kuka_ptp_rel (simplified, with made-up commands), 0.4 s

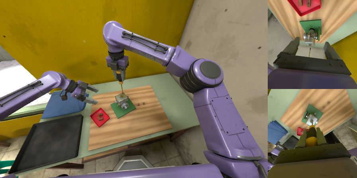R joints 113 3 90 63 -26 -125 -52, 517 45 318, 1 0 -100, -36 -93 0, 30. L joints 105 73 76 109 -34 -74 -34, 488 211 199, 9 -64 -77, 99 14 0, 85. Torso joints 686. Base. Camera 129 -5 641, 67 -4 -74, -7 -100 0

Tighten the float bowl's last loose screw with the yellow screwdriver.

R: PTP_REL {A1 -6.25, A2 -3.40, A3 10.12, A4 -0.90, A5 -3.42, A6 -9.20, A7 -31.45}
R: GRIP(0.0)
L: PTP_REL {A1 -0.02, A2 -0.01, A3 -0.01, A4 0.02, A5 -0.04, A6 0.05, A7 0.00}
